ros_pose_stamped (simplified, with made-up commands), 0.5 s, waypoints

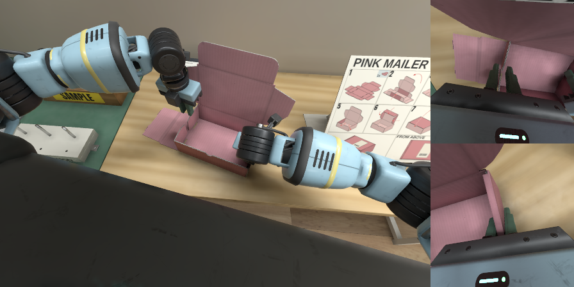R 483 -27 21, 50 -8 -86, -19 -98 -1, 11. L 519 209 98, 14 -3 -99, -18 -98 0, 16. Base. Head 16 58. Camera 164 17 527, 51 14 -85, 27 -96 0
right_pose: {position: {x: 0.4830, y: -0.0271, z: 0.0207}, orientation: {x: 0.961, y: -0.092, z: 0.262, w: 0.018}}
right_gripper: {position: 0.0105}
left_pose: {position: {x: 0.5187, y: 0.2092, z: 0.0983}, orientation: {x: 0.994, y: -0.089, z: 0.070, w: 0.008}}
left_gripper: {position: 0.0163}
base: {forward: 0.0000, left: 0.0000, turn_left: 0.000}
head: {pan: 0.271, tilt: 1.014}

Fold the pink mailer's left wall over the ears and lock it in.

right_pose: {position: {x: 0.4852, y: -0.0292, z: 0.0031}, orientation: {x: 0.956, y: -0.091, z: 0.276, w: 0.026}}
right_gripper: {position: 0.0090}
left_pose: {position: {x: 0.5255, y: 0.3380, z: 0.0630}, orientation: {x: 0.996, y: -0.086, z: 0.004, w: 0.001}}
